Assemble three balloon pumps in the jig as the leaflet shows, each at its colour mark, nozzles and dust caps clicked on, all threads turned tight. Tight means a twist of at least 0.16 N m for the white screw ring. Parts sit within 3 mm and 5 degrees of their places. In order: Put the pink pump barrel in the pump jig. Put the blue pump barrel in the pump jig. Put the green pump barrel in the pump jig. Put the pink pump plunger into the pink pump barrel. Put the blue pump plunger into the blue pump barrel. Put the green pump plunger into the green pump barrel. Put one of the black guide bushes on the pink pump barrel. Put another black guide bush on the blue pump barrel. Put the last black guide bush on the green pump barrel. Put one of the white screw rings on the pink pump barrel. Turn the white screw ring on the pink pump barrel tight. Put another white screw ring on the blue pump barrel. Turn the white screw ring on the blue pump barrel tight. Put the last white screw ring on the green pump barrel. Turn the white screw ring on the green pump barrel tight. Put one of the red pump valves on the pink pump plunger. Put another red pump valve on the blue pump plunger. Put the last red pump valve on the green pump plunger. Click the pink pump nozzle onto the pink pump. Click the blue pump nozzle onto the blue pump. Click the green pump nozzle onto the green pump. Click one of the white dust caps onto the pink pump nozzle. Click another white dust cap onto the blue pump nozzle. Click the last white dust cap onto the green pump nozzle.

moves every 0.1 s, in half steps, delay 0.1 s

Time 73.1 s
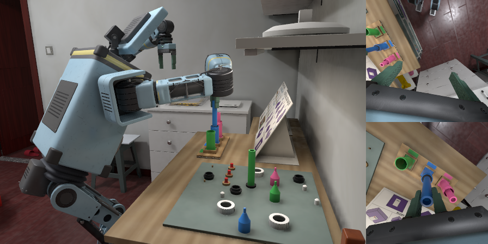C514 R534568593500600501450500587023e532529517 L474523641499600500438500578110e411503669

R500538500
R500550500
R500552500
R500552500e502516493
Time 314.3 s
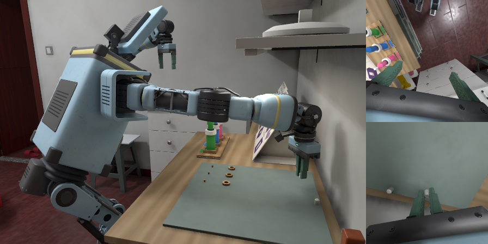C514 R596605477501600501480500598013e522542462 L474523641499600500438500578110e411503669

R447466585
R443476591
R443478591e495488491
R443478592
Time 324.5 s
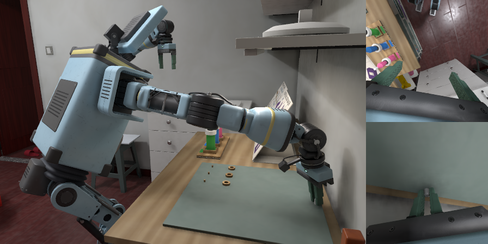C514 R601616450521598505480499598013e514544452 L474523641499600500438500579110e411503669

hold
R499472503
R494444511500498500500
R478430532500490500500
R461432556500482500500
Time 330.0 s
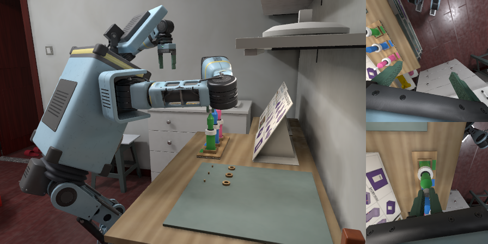C514 R527568569501598521400500506013e531534483 L474523641499600500438500578110e411503669

hold
hold
hold
hold
R497476499
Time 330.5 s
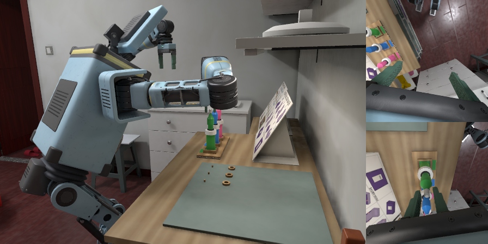C514 R527568569501598521400500506028e531534483 L474523641499600500438500579110e411503669

R491452499
R473444497
R451452495
R429468493
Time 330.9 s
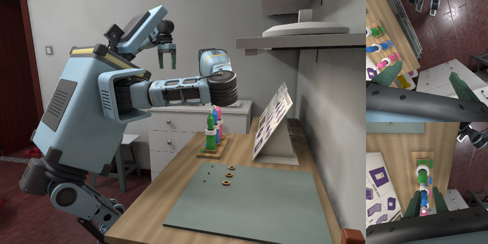C514 R523559568501598521400500506028e531531484 L474523641499600500438500579110e411503669

R413480491498500501532e500478511
R406486489e500472511
R408488488e501476519
R425492490
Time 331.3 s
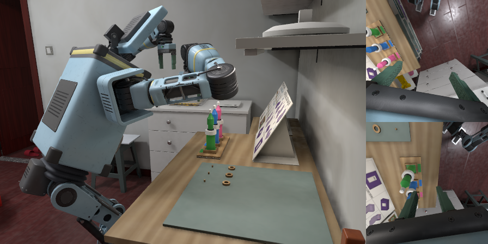C514 R504554566502598521400501506050e531526486 L474523641499600500438500578110e411503669

R448494494
R471498498
hold
hold
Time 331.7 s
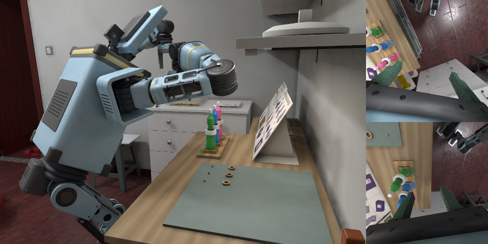C514 R494553565502598521400500506060e531523490 L474523641499600500438500579110e411503669

hold
hold
hold
hold
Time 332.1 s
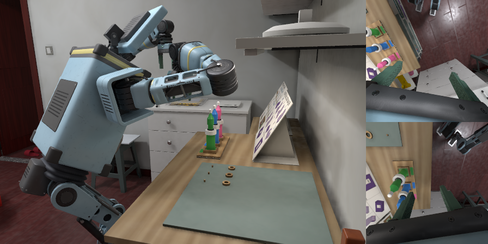C514 R494553565501598521400500506060e531523490 L474523641499600500438500579110e411503669

hold
hold
hold
hold
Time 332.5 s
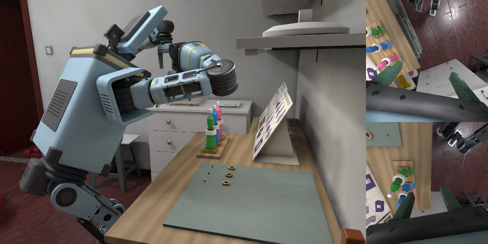C514 R494553565501598521400500506060e531523490 L474523641499600500438500579110e411503669

done
